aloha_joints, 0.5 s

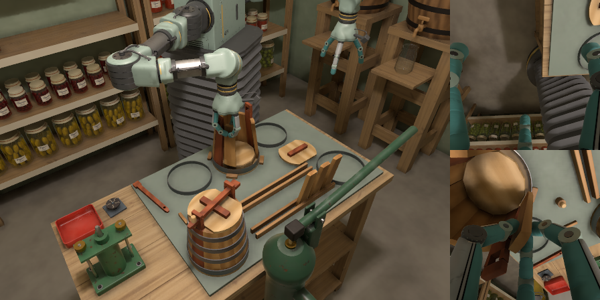R joints 83 89 -84 128 -128 109 -90, 319 -439 192, 2 -3 -100, 6 -100 3, 9, tips 0 -16 146, 9 7 145, -8 7 144. L joints 97 13 -86 78 -125 119 -64, 543 27 277, 0 0 -100, 0 -100 0, 142, tips 0 82 147, 71 -41 147, -71 -41 147. Torso joints 408. Base. Camera 742 -1198 856, -38 66 -65, 88 47 -4
[1.697, 0.225, -1.506, 1.367, -2.173, 2.075, -1.119, 1.00, 0.000, 0.082, 0.147, 0.071, -0.041, 0.147, -0.071, -0.041, 0.147, 1.451, 1.556, -1.460, 2.234, -2.227, 1.905, -1.567, 0.06, 0.000, -0.016, 0.146, 0.009, 0.007, 0.145, -0.008, 0.007, 0.144, 0.408, 0.000, 0.000, 0.000]

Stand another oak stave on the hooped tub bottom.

[1.697, 0.225, -1.506, 1.368, -2.174, 2.075, -1.118, 1.00, 0.000, 0.082, 0.147, 0.071, -0.041, 0.147, -0.071, -0.041, 0.147, 1.447, 1.569, -1.460, 2.246, -2.223, 1.901, -1.566, 0.00, 0.000, -0.002, 0.138, 0.009, -0.003, 0.142, -0.008, -0.003, 0.142, 0.408, 0.000, 0.000, 0.000]
